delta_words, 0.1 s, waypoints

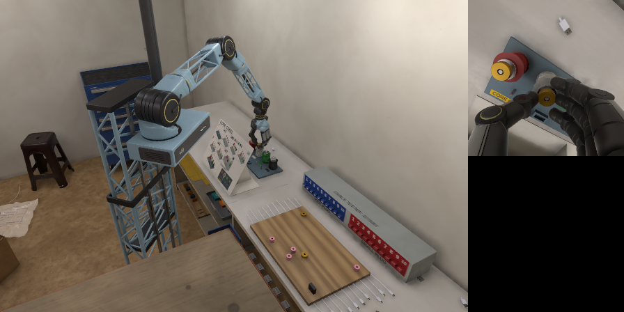R 134 1048 1816, -1 100 0, 83 1 -56, 24, tips 0 -24 176, 30 15 177, 0 24 178, -30 16 177. Base. Camera 1156, -1 53 85, 100 2 0

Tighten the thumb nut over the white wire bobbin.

R right 3 near 1 cw 26 close 14t500508497i500500500m500492498r500500500
